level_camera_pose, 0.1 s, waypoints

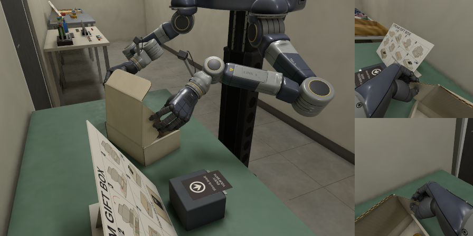R -254 360 895, -18 61 -77, -97 -1 23, 0, tips 15 45 121, 20 57 125, 3 58 125, -12 61 121, -28 55 109. L -73 364 663, -79 62 5, 6 0 100, 0, tips 15 -39 123, 26 -48 123, 5 -57 126, -13 -63 121, -27 -52 109. Base. Camera 1328, -1 48 88, 100 2 0
R436590474482561423403499523000t500500500i500500500m500500500r500500500l500500500 L482591416421562505506500600000t500500500i500500500m500500500r500500500l500500500 B500500500

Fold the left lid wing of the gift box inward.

R439590472477561425405501530000t505527484i500483492m501486493r500499500 L483591417422562491488500599000t506467482i493514493m500514493r501506498
